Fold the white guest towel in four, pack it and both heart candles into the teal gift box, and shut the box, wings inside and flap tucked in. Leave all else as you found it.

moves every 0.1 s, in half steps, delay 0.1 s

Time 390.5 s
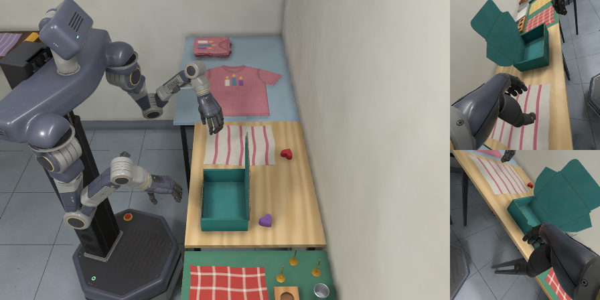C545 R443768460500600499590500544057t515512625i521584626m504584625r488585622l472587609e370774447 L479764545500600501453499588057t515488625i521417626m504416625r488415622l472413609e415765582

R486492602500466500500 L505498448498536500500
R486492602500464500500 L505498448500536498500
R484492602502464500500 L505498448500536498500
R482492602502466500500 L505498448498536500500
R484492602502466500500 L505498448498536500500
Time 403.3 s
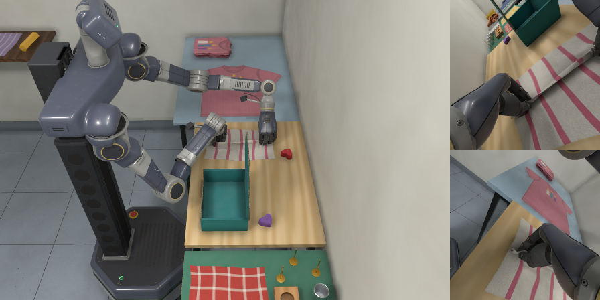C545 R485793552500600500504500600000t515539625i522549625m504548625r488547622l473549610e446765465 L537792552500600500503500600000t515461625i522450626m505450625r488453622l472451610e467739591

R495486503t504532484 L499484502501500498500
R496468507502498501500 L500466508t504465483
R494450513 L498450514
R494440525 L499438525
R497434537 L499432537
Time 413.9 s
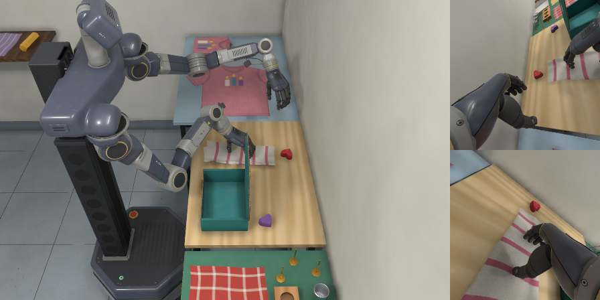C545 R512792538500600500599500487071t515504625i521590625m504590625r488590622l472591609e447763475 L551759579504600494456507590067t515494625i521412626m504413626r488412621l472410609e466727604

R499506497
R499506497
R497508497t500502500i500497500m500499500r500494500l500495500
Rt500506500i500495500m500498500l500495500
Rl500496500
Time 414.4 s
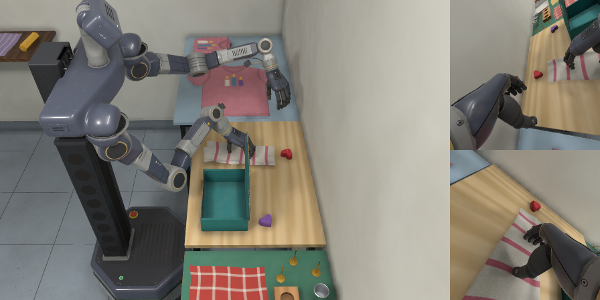C545 R512793538500600500599500487069t515504625i521588625m504589625r488586622l473585610e447763475 L550758579504600494456507590067t515494625i521412626m504413626r488412621l472410609e466727604

Rr500497500l499500499
Rt500504500i500498500m500497500r500497500l499501498
Rt500503500l499501498
Rt500502500
Rt500504500i500497501m500498501r500498500l500500499
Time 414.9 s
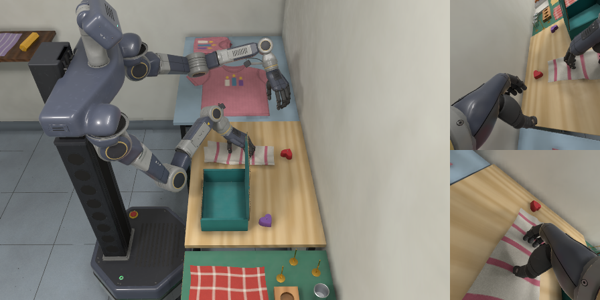C545 R512793538500600500599500487065t515506625i521586625m504587625r488582622l473583609e447763475 L550759579504600494456507590067t515494625i521412626m504413626r488412621l472410609e466727604

Rt501514499i500492500m500495500
R497508497t501526497i500486499m500492500
Rt502532494i500482498m500489499r500498500l500498500
Rt502528493i500482497m500488499r500493500l500493500
Rt502520494i500483497m500487499r500490500l500490500
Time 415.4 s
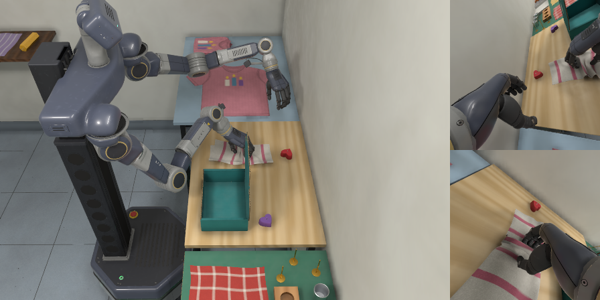C545 R512793538500600500599500487020t517537620i521569624m504576624r488578622l473580609e447763475 L551759579504600494456507590067t515494625i521412626m504413626r488412621l472410609e466727604

Rt501512496i500486497m500488499r500488500l500489500
Rt500508498i500489498m500491499r500490500l500490500
R496504499t501507498i499490498m500493500r500492500l500492500
Rt501509497i499489498m500494500r500493499l500493500
Rt501510496i499488497m500494499l500495500
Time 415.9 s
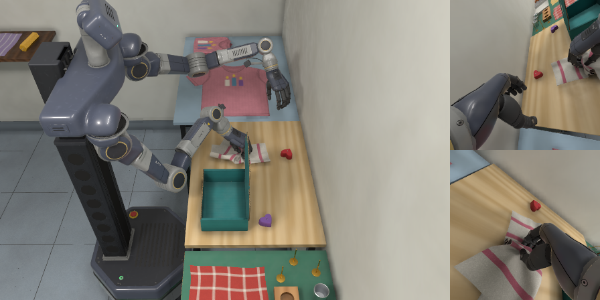C545 R512793538500600500599500487002t517545619i521560623m504562623r488563622l472565609e447763475 L550758579504600494456507590067t515494625i521412626m504413626r488412621l472410609e466727604

Rt501511495i500487496m500494498r500495500l500496500
Rt501513495i500486496m500493499r500496500l500496500
hold
Rt501514494i499486495m501493498r500497500l500497500
Rt501516493i499484494m501492497r500497500l500497500
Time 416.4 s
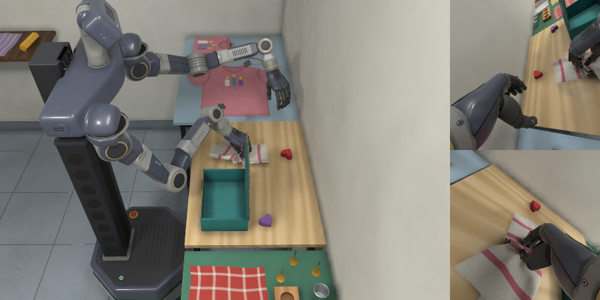C545 R512793538500600500599500487000t517544620i521559625m504560625r488558622l472560609e447763475 L550758579504600494456507590067t515494625i521412626m504413626r488412621l472410609e466727604

Rr500497500
Rl500498500
Rt501517492m500492497r500498500
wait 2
Ri499483494l500499500
R499498497500500500500
R496494499m501492497r500499500
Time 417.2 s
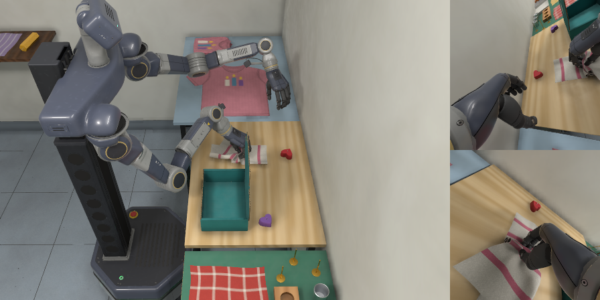C545 R512793538500600500599500487000t517544620i522559625m504559625r487555622l472556609e447763475 L550758579504600494456507590067t515494625i521412626m504413626r488412621l472410609e466727604

R494484498499500502500t501518492m501492497r500498500
R494466498t501519491i498482493l500499500
R497450497500502500500m500492496
R499440497t501520491m500491497r500499499l500499500
R499430497i499481493l500499500
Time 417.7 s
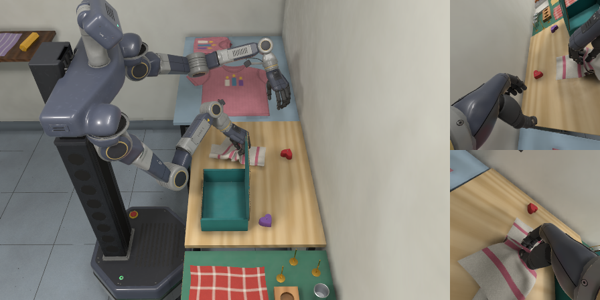C545 R512784537500600500599500486000t517544621i521559626m504558625r487553622l472555609e449761477 L551758579504600494456507590067t515494625i521412626m504413626r488412621l472410609e466727604

R499422497r500499500
R499420497t501521490i499480492m500491496r500498500l500498500
R498418499i498480492m500490496
R498418499t501522489
R499422497m501490495r500499500l501499500
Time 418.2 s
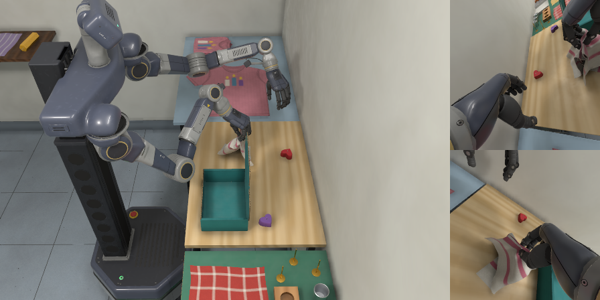C545 R512763538500600500599500486000t518544622i523558626m503557626r487551621l472553609e456753483 L551759579504600494456507590067t515494625i521412626m504413626r488412621l472410609e466727604

R499436497t501523489i497480492m501490495r500499500
R499454497
R499474497l500499500
R498490499i497479491r500499500
hold
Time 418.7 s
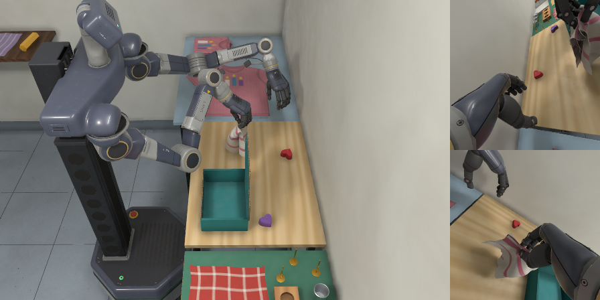C545 R512750537500600500599500486000t518544622i522559627m503556626r487550621l473551609e460748486 L551759579504600494456507590067t515494625i521412626m504413626r488412621l472410609e466727604

hold
hold
hold
hold
hold
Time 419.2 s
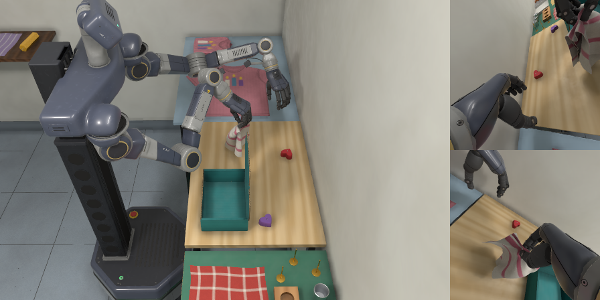C545 R512750538500600500599500486000t516544622i516559626m503556626r487549621l472551609e460748486 L551759579504600494456507590067t515494625i521412626m504413626r488412621l472410609e466727604

hold
hold
hold
hold
hold
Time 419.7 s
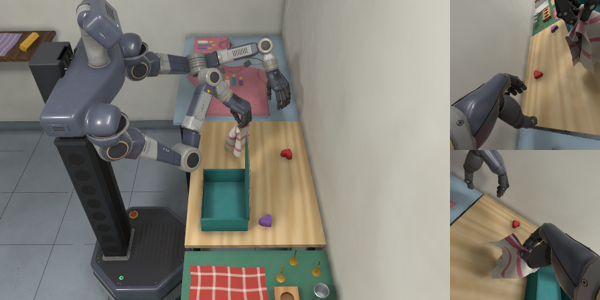C545 R512750538500600500599500486000t516544622i516559626m503556626r487549621l472551609e460748486 L551759579504600494456507590067t515494625i521412626m504413626r488412621l472410609e466727604

hold
hold
hold
hold
hold
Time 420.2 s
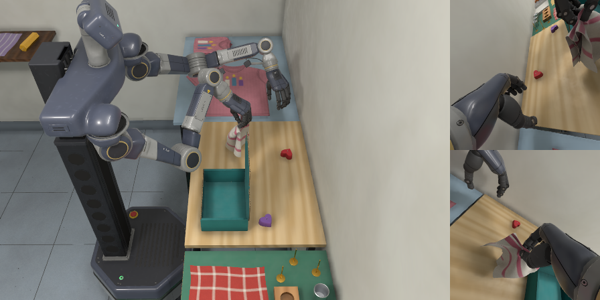C545 R512750538500600500599500486000t516544622i516559626m503556626r487549621l472551609e460748486 L551759579504600494456507590067t515494625i521412626m504413626r488412621l472410609e466727604

hold
hold
hold
hold
hold
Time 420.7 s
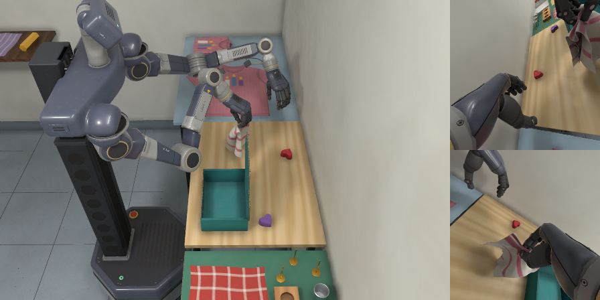C545 R512750538500600500599500486000t516544622i516559626m503556626r487549621l472551609e460748486 L551759579504600494456507590067t515494625i521412626m504413626r488412621l472410609e466727604

hold
hold
hold
hold
hold
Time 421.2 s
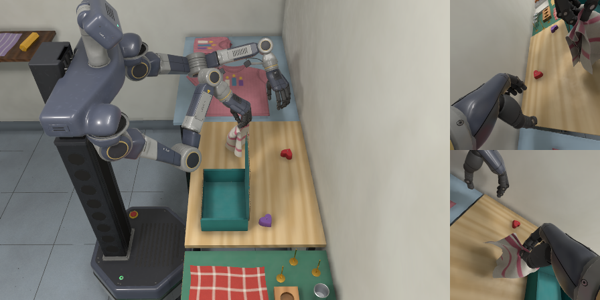C545 R512750538500600500599500486000t516544622i516559626m503556626r487549621l472551609e460748486 L551759579504600494456507590067t515494625i521412626m504413626r488412621l472410609e466727604

hold
hold
L493498496497498503500t500495500i500504500m500505500r500505500l500507501
L485498493494494506500t500488500i500511500m500512500r500512500l500514501
L478500491490488512500i500511500m500512500r500512500l500513500
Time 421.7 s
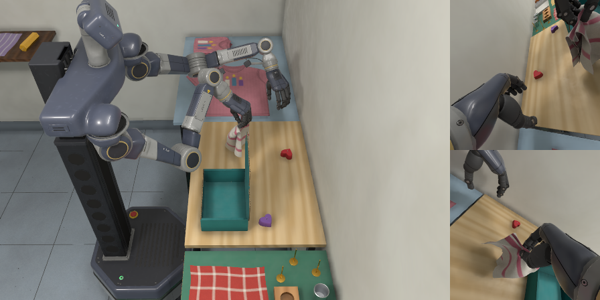C545 R512750538500600500599500486000t516544622i516559626m503556626r487549621l472551609e460748486 L550758578502600492455508589063t515492625i521414626m504415626r488414621l472414609e466728605

L470500489486484517500t500489500i500511500m500507500r500510500l500504500
L466500487483482520500t500497500i500505500m500505500l500503500
L464502487481480519500t500498500i500504500
L465502485481480519500m500501500
L463502484481482521500t500493499i500505499m500502499
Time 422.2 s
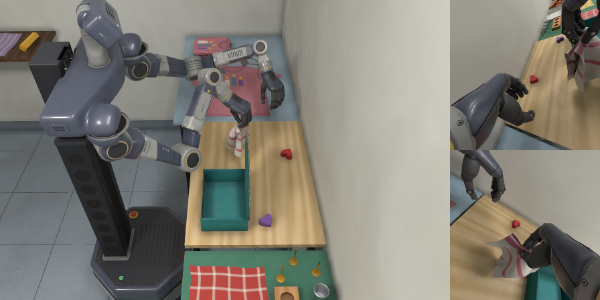C545 R512750538500600500599500486000t516544622i516559626m503556626r487549621l472551609e460748486 L541759575488597477439512579039t515481625i521427626m504427626r488426621l472425610e460735606

L463502484481482521500t500498500i500501500
L464502487483480520500i500499500m500501500
L464502487483480520500
L462502486481480521500
L462502486481482521500
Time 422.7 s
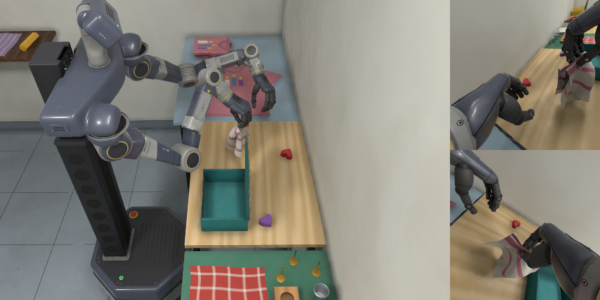C545 R512750538500600500599500486000t516544622i516559626m503556626r487549621l472551609e460748486 L531760571477587457424511564036t515479625i521428625m504428625r488427621l472425610e452745606

L464502487481482519500e468528501
L463502484481482519500
L462504486483480522500
L464504487483482520500
L466502487484484518500
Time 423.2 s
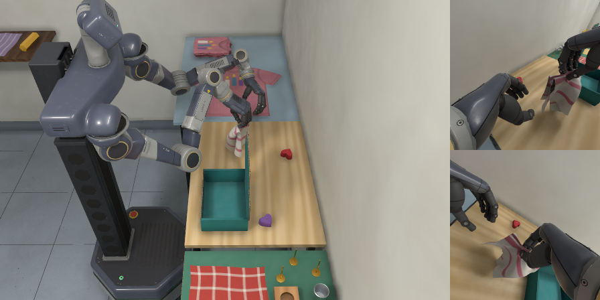C545 R512750538500600500599500486000t516544622i516559626m503556626r487549621l472551609e460748486 L522760567471574440413505549036t515479625i521427625m504428625r488427621l472425610e444752605

L474502490488488513500
L483502493493492508500
R499498497 L491500495496496505500
hold
hold
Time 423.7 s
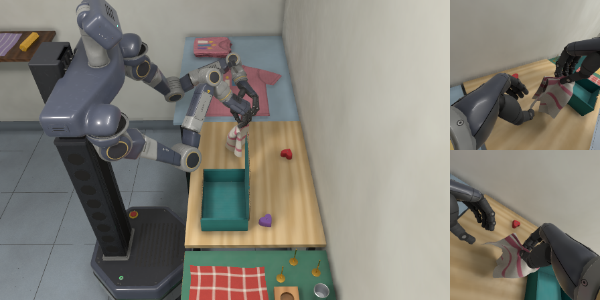C545 R512750538500600500599500486000t516544622i516559626m503556626r487549621l472551609e460748486 L517761565470564429408500539036t515479625i521427625m504428625r488427621l472425610e437757602

hold
L497506491t500495500i500505500m500505500r500505500l500504500
L494514479
L491524468t500495500i500505500m500505500r500505500l500504500
L489530463t500495500i500505500m500505500r500505500l500505500
L489528463t500495500i500505500m500505500r500505500l500505500
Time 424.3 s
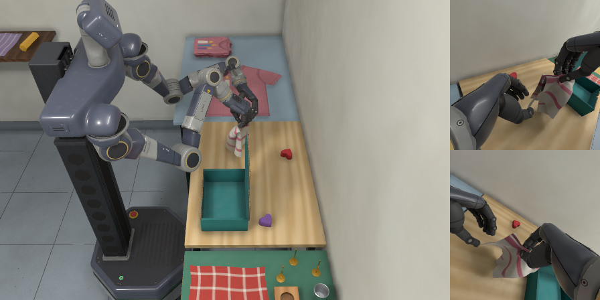C545 R512750538500600500599500486000t516544622i516559626m503556626r487549621l472551609e460748486 L516764561470564430408500539027t515474625i521432625m504433625r488431621l472429610e436759600

L491524470t500495500i500505500m500505500r500505500l500505500
L495514482t500495500i500505500m500505500r500505500l500506500
L497506491t500495500i500505500m500505500r500505500l500506500
Lt500495500i500506500m500506500r500505500l500506500
Lt500495500i500506500m500506500r500505500l500507499
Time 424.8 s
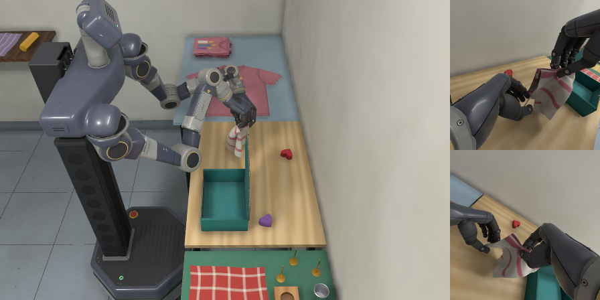C545 R512750538500600500599500486000t516544622i516559626m503556626r487549621l472551609e460748486 L514770555470564430408500539011t515466625i521440626m504441626r488440622l472439610e433763596

Lt500495500i500506500m500506500r500505500l501506499
Lt500495500i500506500m500506500r500505500l501506500
Lt500495500i500506500m500506500r500505500l500505500
L499498497498500499500t500494500i500507499m500506500r500505500l500505500
L494504494493500502500t500492499r500505500l500504500
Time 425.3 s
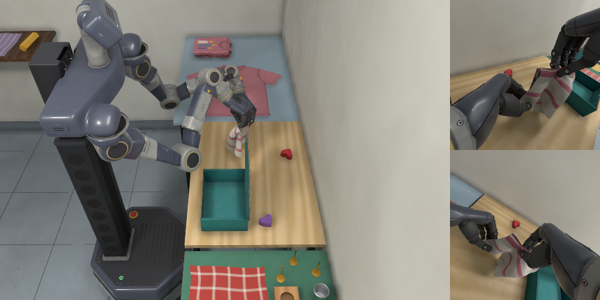C545 R512750538500600500599500486000t516544622i516559626m503556626r487549621l472551609e460748486 L514770555470564430408500539000t515461625i521447626m504450626r488447622l472448609e433763596

L489510488488500505500t500494499m500502499r500505500
L486514483482500509500t500490497i499508498m500504498
L486516479478500510500t501486495i499510497m501505497
L486518479476500509500t501484494i499511496
L485520481476500509500m501505497
